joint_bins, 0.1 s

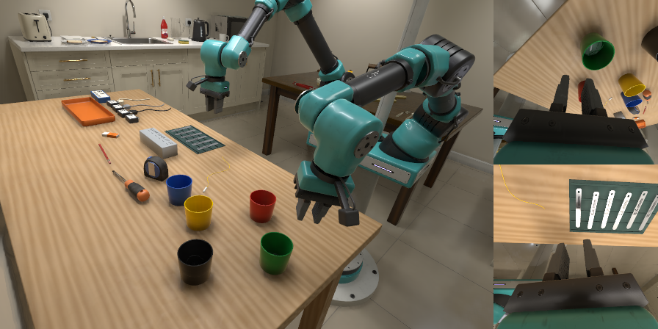R joints 5 30 101 -27 50 2, 607 -383 160, -1 0 -100, 19 -98 0, 27. L joints -8 61 50 -11 70 54, 817 178 143, 1 -17 -99, 68 -72 13, 24. Camera 1240 378 489, -65 -58 -49, -70 70 9

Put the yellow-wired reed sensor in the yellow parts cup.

123 136 121 128 129 127 64 130 124 130 134 140 115 64
